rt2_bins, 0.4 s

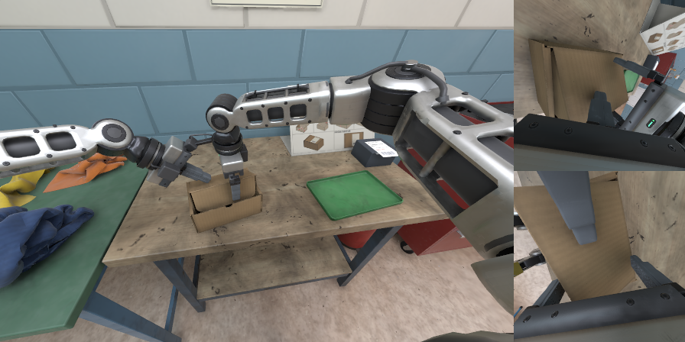R 499 -34 110, 14 1 -99, 99 7 14, 108. L 490 34 141, 6 -72 -69, 5 -69 72, 0. Base. Head -13 39. Camera 123 -20 446, 75 -18 -63, -23 -97 0

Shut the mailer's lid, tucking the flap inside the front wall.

0 118 118 162 131 93 127 5 117 127 111 128 128 128 255 128 128 128 128 128
